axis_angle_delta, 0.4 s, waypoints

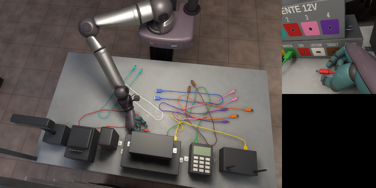R 559 -13 816, 15 70 -70, 99 -16 5, 13, tips 15 27 124, 15 66 125, 7 44 74, -10 40 66, -21 39 59. Base. Camera 834 95 1950, -38 -13 -91, -17 98 -7

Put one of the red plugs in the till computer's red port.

position: 0.0 0.1 -0.4; gripper: 1.1; thumb: -0.1 0.2 0.0; index: 0.0 -0.2 0.0; middle: 0.0 0.0 0.0; ring: 0.0 0.0 0.0; little: 0.0 0.0 0.0
base: 0.0 0.0 0.0
